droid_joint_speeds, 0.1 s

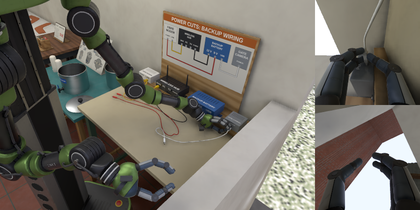R joints 0 -19 141 -17 -57 -52, 531 -204 323, 93 35 -7, -26 81 53, 22, tips 0 -20 146, 12 19 147, -12 19 147. L joints 27 23 45 63 -39 -93, 727 361 55, 92 -37 10, 14 10 -99, 2, tips 0 6 143, 12 -15 147, -12 -11 148. Torso joints 695. Base. Camera 592 -575 865, -20 77 -61, 96 27 2

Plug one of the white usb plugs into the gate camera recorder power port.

[0.05, -0.01, 0.00, 0.06, 0.02, -0.04, 0.82, 0.000, 0.000, 0.000, 0.000, 0.000, 0.000, 0.000, 0.000, 0.000, -0.03, -0.07, 0.10, -0.04, 0.01, 0.06, 1.00, 0.000, 0.000, 0.000, 0.000, 0.000, 0.000, 0.000, 0.000, 0.000, 0.000, 0.000, 0.000, 0.00]
